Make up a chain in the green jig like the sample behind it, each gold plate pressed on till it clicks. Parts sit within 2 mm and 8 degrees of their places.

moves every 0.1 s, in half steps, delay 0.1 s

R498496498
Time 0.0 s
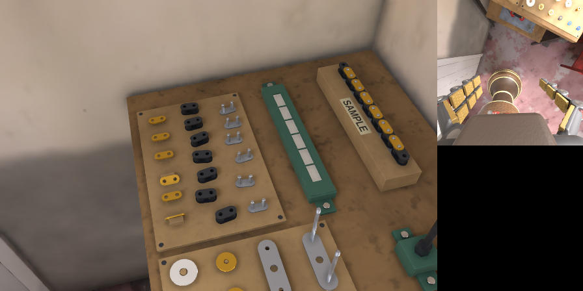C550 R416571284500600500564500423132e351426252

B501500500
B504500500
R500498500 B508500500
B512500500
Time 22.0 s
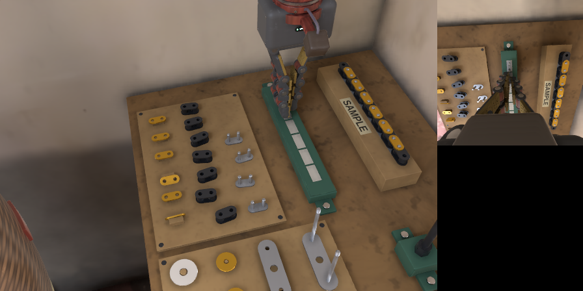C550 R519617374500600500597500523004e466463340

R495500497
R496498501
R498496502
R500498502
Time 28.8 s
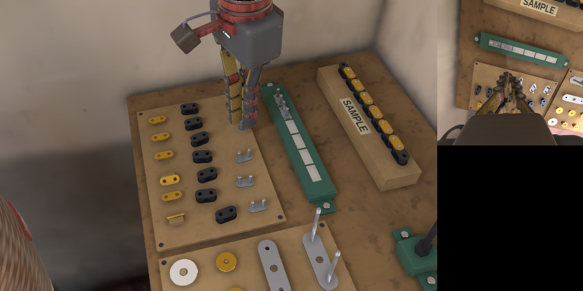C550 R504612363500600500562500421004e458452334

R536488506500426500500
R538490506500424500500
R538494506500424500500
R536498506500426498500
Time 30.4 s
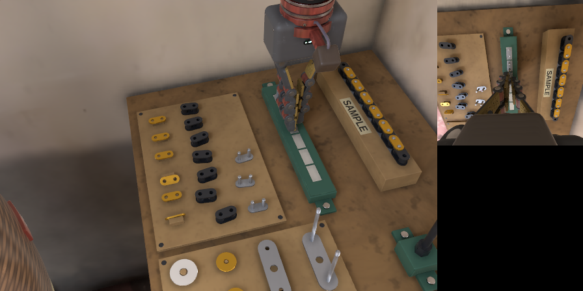C550 R521616366500600501597500523004e468462335

R500502500
R498502500
hold
hold
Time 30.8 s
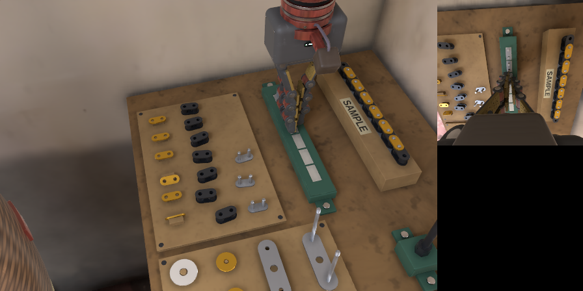C550 R521617366500600500597500523004e468462336

R498498498500498500517
hold
hold
hold
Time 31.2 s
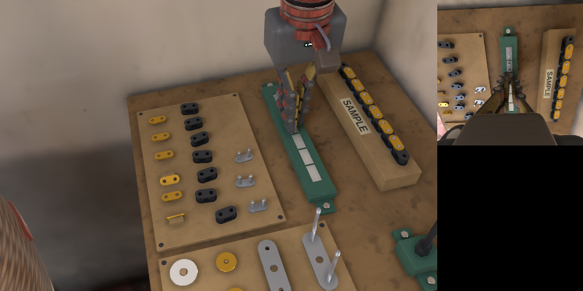C550 R521617366500600500597500524009e468462336

hold
hold
R498494500
R498478500
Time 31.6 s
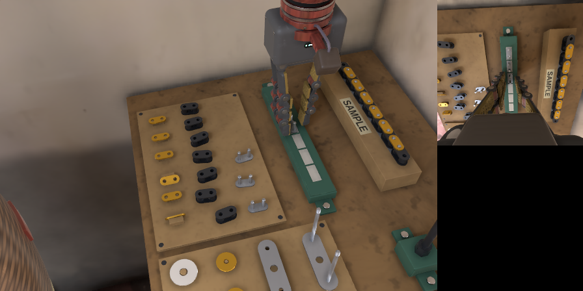C550 R521617366500600500597500524023e468462336

R497464497500504500500
R490468492500520500500
R479482485500540500500
R473490482500554500500
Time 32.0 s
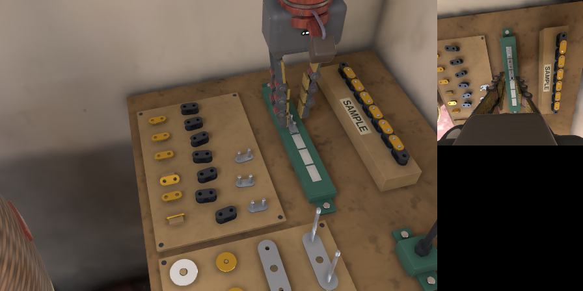C550 R518612364500600501600500504023e465458334

R470492479500562500500
R466494476500570500500
R463496474500576500500
R461500473500580500500
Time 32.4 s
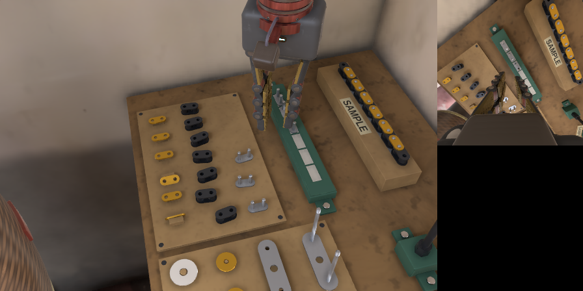C550 R512611360501600501591500458023e461454331

R460502475500578502500
R464504476500572502500
R468504479500566500500
R472504480500558500500
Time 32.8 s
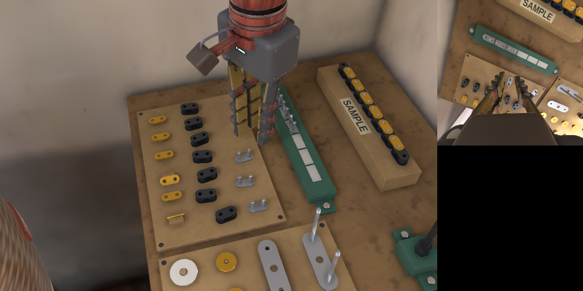C550 R504613355501600501556500417023e459452329

R477508483500548500500
R486512489500528502500
R495514497500510500500
R500508500
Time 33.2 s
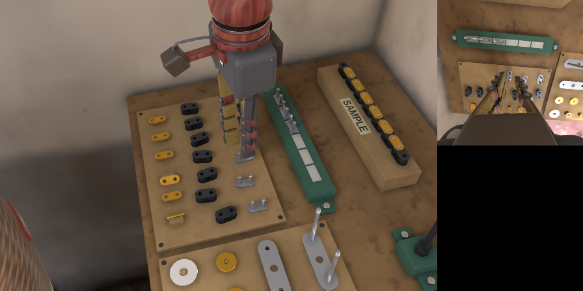C550 R501616352501600501535500406023e459453329

hold
hold
hold
R498508500
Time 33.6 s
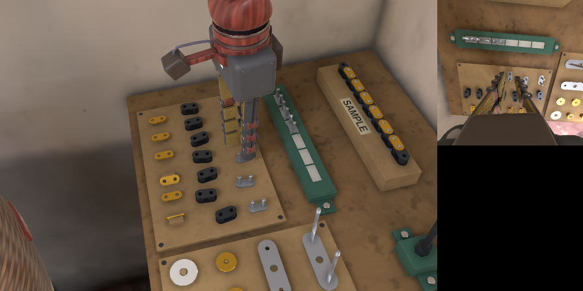C550 R501616352501600501535500406023e459453329

R500518500
R498518498
R498508498500500500477
R498502498
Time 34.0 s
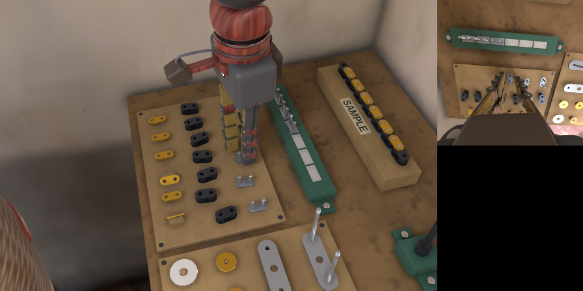C550 R501620352501600501535500406023e461456330

hold
hold
R498496500
hold
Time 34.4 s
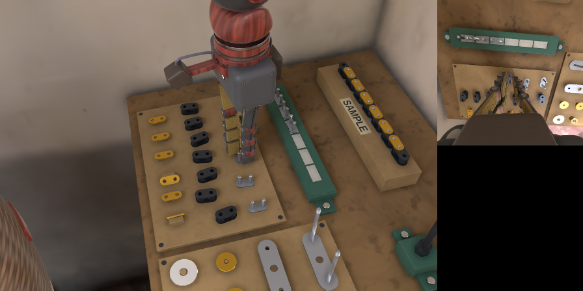C550 R501620352501600501535500406005e462456330

hold
hold
hold
hold
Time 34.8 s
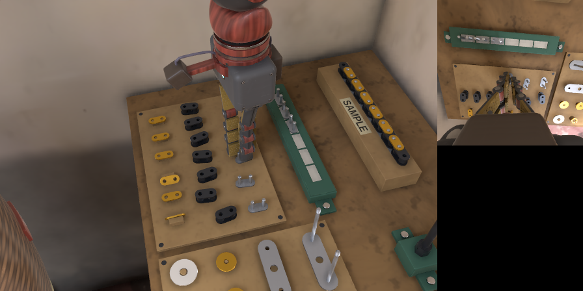C550 R501620352501600501535500406004e462456331

hold
hold
R498500500
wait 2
R498478498
R500458498500498500500
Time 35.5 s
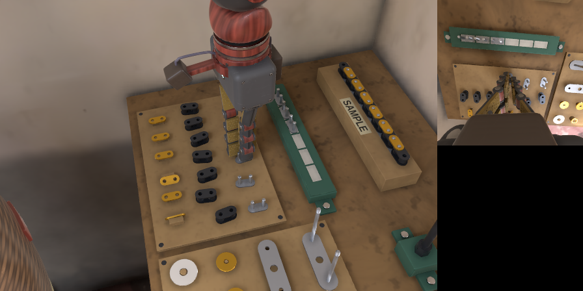C550 R501619352501600500535500406004e461455330

R510458502500480500500
R518476504500460502500
R529484506500446500500
R533486507500438500500
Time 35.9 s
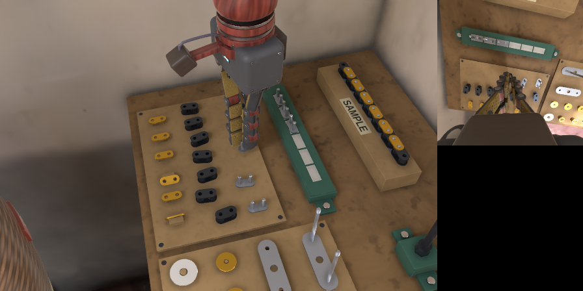C550 R505613353500600501558500419004e460452329

R535486508500430500500
R537488508500424500500
R539490510500422498500
R539494510500422498500
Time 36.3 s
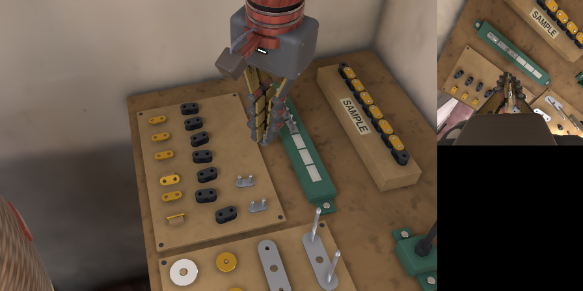C550 R514610356500600500592500461004e462454329

R535498510500426500500
R533500509500434500500
R527502506500442498500
R522506505500452498500
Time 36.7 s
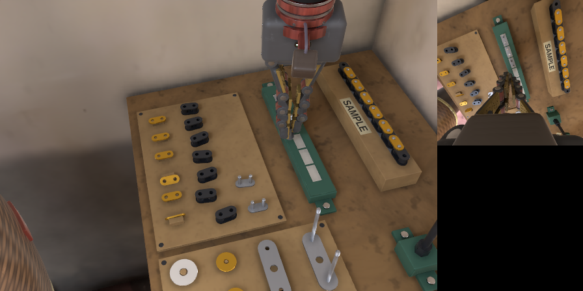C550 R521611358500600500599500511004e466457330

R512518503500472498500
R502530500
R498522500
R498504500500500500500
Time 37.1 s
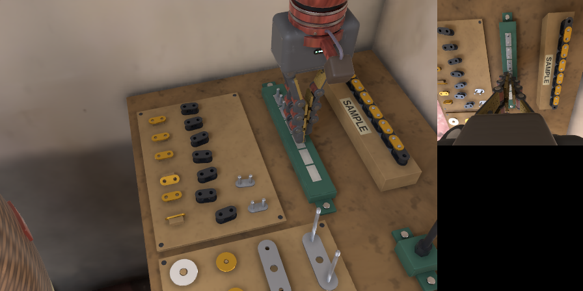C550 R523617358500600500597500523004e469461331

hold
Re517502506
hold
hold
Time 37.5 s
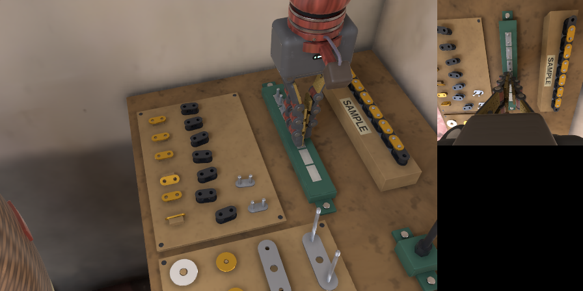C550 R523616358500600500597500523004e469460331

R498502500
R498502500
R498504498
R498502498
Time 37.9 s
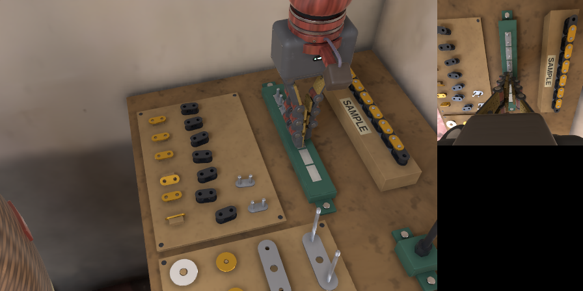C550 R523617358500600500597500523004e470461332

hold
hold
R498500500500500500517
hold
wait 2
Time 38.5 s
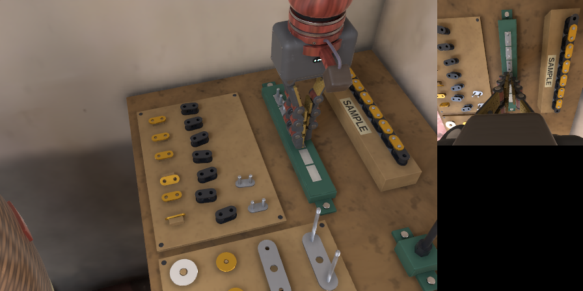C550 R523617358500600500597500523005e470461332

hold
hold
hold
hold
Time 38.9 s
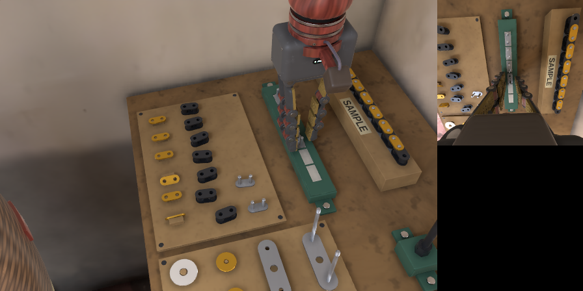C550 R523618358500600500597500523023e470462332

R498486500
R498468500
R493462494502510500500
R484474488500528500500
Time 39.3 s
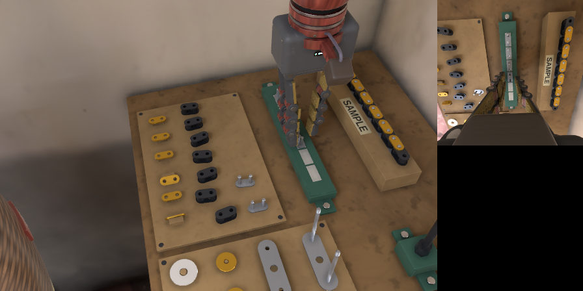C550 R522612357500600500598500518023e468458330

R477488483500546500500
R474492480500556500500
R473492476500564500500
R469492473500570500500
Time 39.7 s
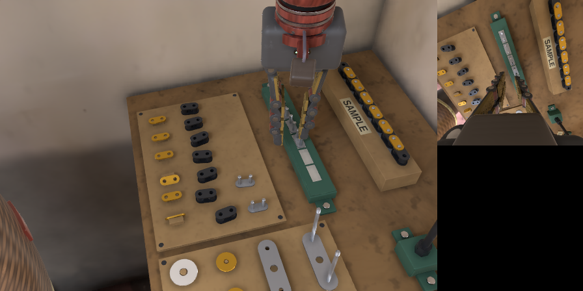C550 R517611354501600500598500480023e465455328

R465496472500576500500
R463498472500580500500
R461500471500582502500
R465500472500580502500
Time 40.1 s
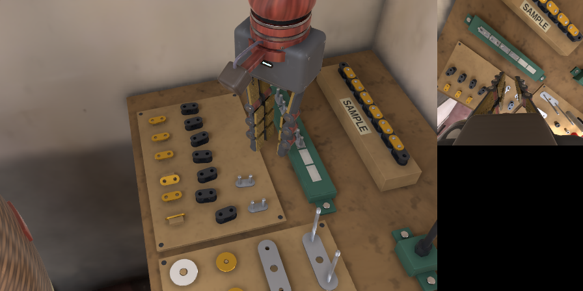C550 R510611348501600501570500429023e462451325

R467502474500574500500
R469506475500566500500
R472506478500558500500
R478506481500552500500
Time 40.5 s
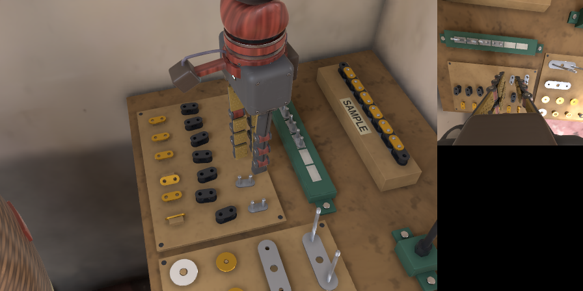C550 R503613342501600501527500404023e460450323

R483508486500538502500
R489514494500518502500
R496512499
hold
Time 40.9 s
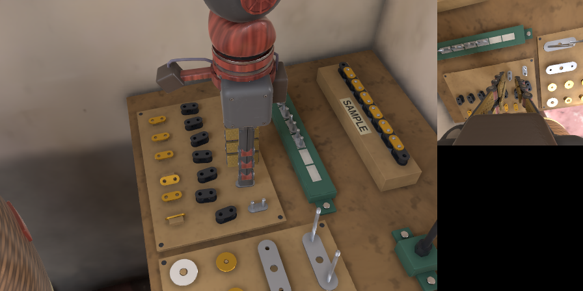C550 R501616341500600500509500400023e461452323

R500498500
hold
hold
R498506500500502498500
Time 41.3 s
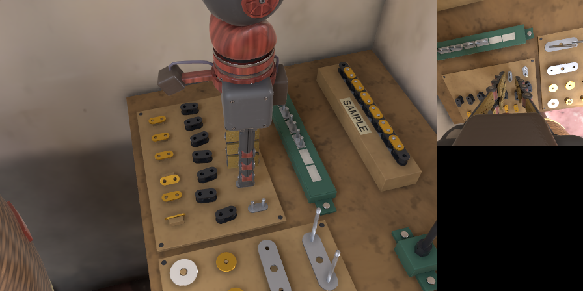C550 R501616341500600501510500400023e461452323

R500516500
R498516500
R500510498500500500477
hold
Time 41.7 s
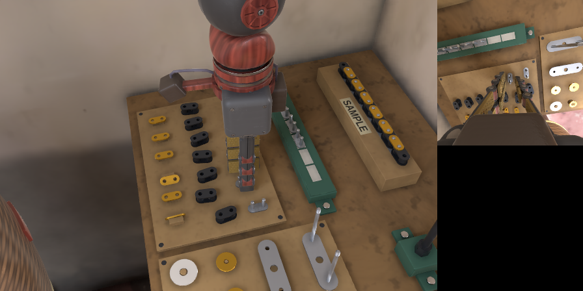C550 R502620341501600500509500400023e463454324

hold
hold
hold
hold
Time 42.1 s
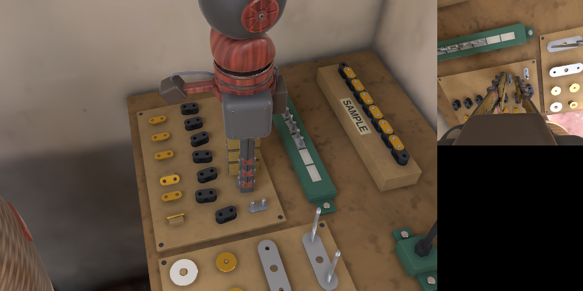C550 R502620341501600501509500400015e463454324

hold
hold
hold
hold
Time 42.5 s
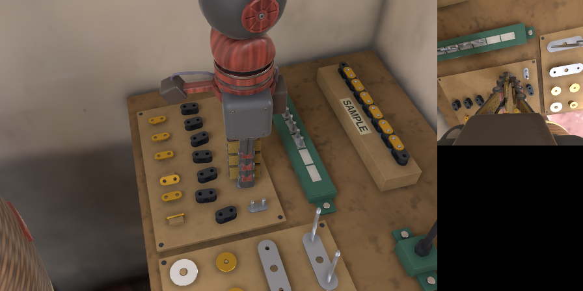C550 R502620341501600500509500400004e463454324

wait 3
R498498500
hold
hold
R498478500
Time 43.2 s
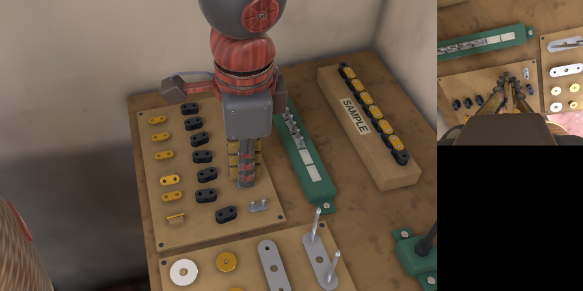C550 R502620341500600500509500400004e463455324

R500460500500498500500
R507460504500480500500
R515476507500460500500
R524484511500448500500
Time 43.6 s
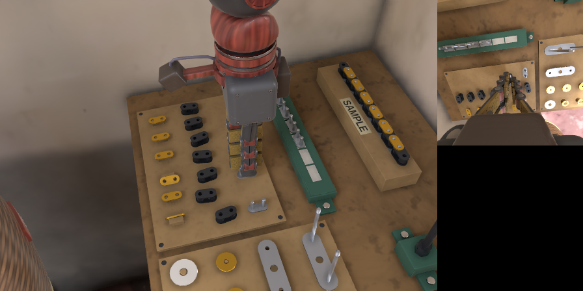C550 R503613342501600501524500403004e460450322

R527486510500440500500
R530486513500432500500
R532488513500426500500
R538488514500422498500
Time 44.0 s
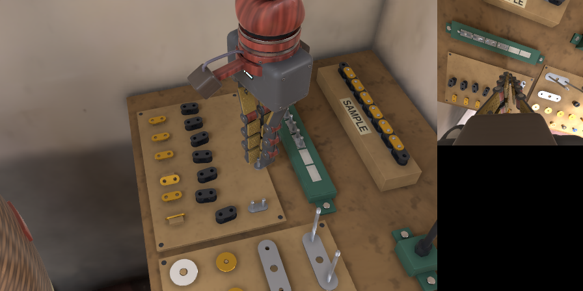C550 R510611344500600500567500426004e462451323

R538492514500418498500
R535494516500420500500
R533496515500424500500
R530500513500430498500
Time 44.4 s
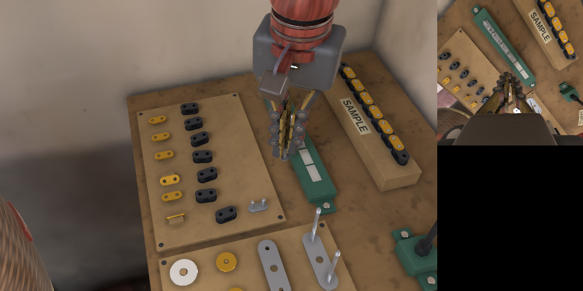C550 R519610348500600500599500483004e465454324

R528502512500436498500
R524504511500442498500
R521506509500452500500
R509518504500472500500
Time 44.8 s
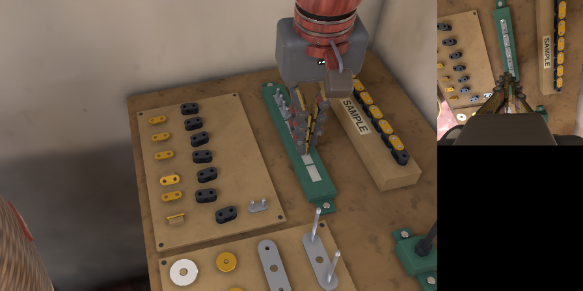C550 R524612350500600500598500520004e468457326

R502528500
R498520500
hold
Re515502505
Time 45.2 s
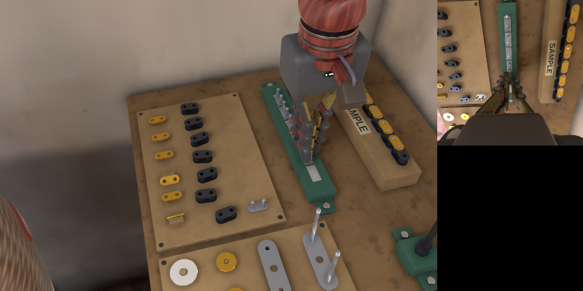C550 R525616351500600500597500523004e470460327

hold
R498498500
hold
R498500500
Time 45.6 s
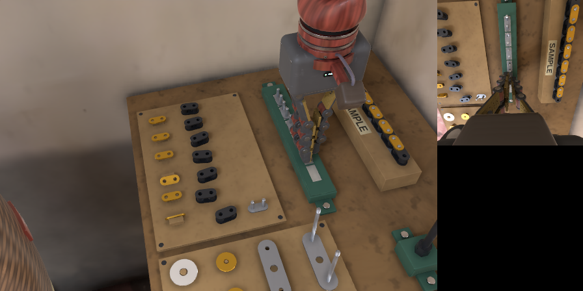C550 R525616351500600500597500523004e471460327

R498500500
R498502500
R498502500
hold
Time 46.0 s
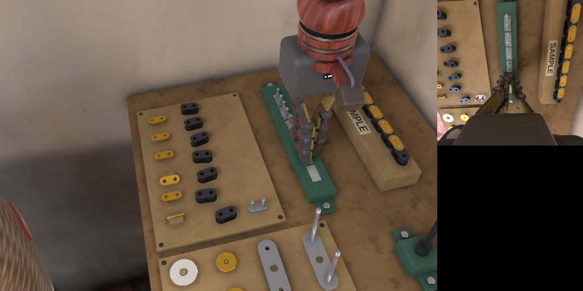C550 R525617351500600500597500523004e471461327

hold
R498500500500500500517
hold
hold
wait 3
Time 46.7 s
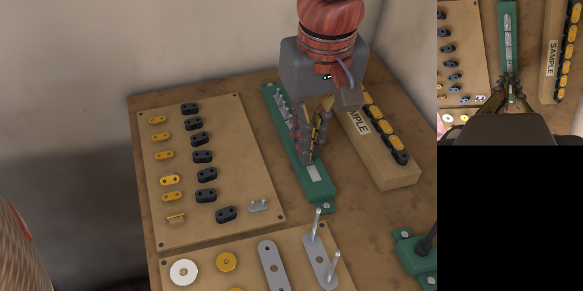C550 R525618351500600500597500523015e471461327

hold
R498494500
R498486500
R498468500
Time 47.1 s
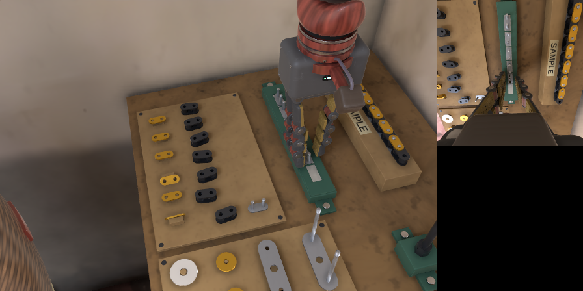C550 R525617351500600500597500523023e471460327

R493464494500510500500
R483474484500532500500
R474486476500552500500
R471490471500564500500
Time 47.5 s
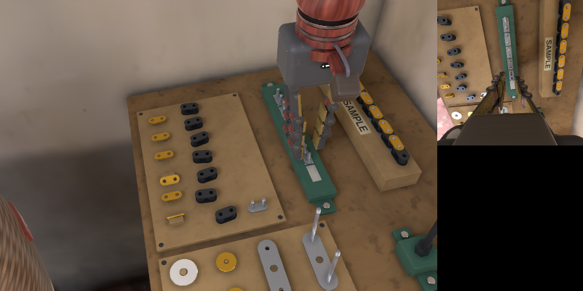C550 R522612348500600500600500502023e467455325

R468492467500572500500
R465494462500580500500
R463496461500586500500
R461500461500588500500
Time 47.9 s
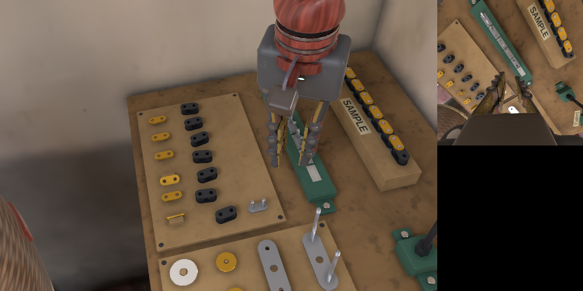C550 R515611340501600501584500446023e464452320

R463504463500584500500
R466504466500576502500
R469506471500568502500
R475508474500560500500
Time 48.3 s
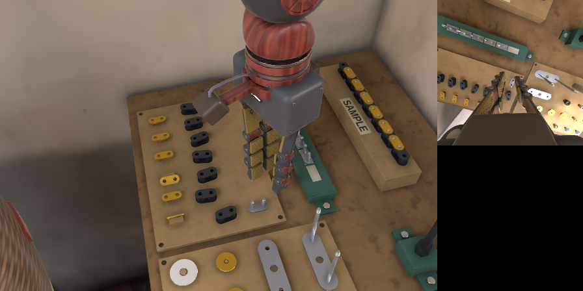C550 R508613333500600501540500409023e463450317

R481510482500542500500
R488514489498520500500
R497512497498504500500
R498506502
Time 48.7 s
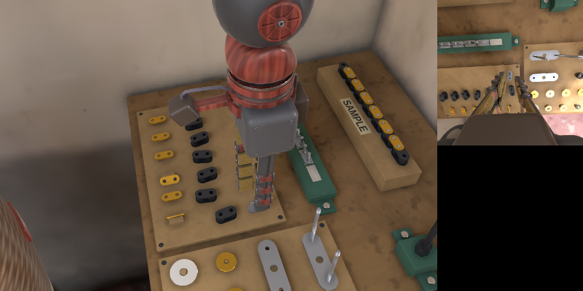C550 R506616330501600500521500402023e464452316

hold
hold
hold
hold
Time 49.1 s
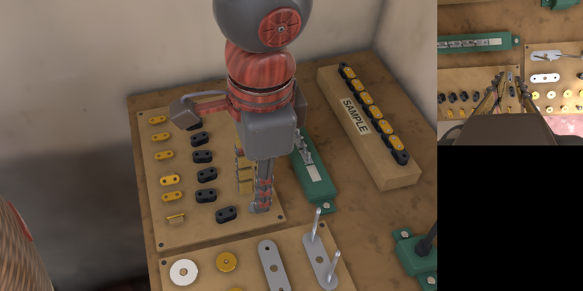C550 R506616330501600500522500402023e464452316

hold
hold
R498496502
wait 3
R498508500
